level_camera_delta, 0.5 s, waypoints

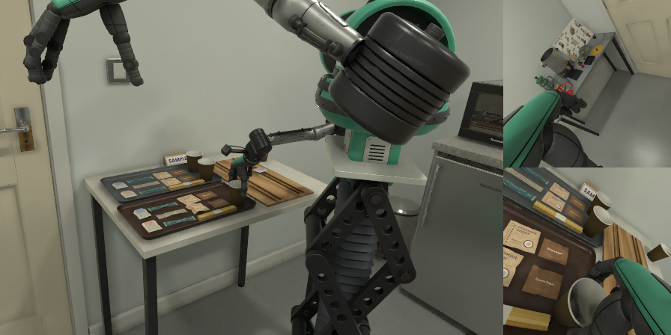R -10 513 1148, -1 100 0, -41 0 91, 69, tips 15 4 125, 24 89 126, 6 88 125, -10 40 64, -21 39 57. L -212 76 512, -1 100 0, 99 1 15, 96, tips 15 12 123, 21 -106 124, 4 -106 125, -13 -107 122, -28 -104 102. Base. Camera 576, 2 35 93, 100 -7 0

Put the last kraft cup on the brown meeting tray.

R500497500500500500512t500494500i500506500m500506500r500500502l500500502 L500500500 B500500500
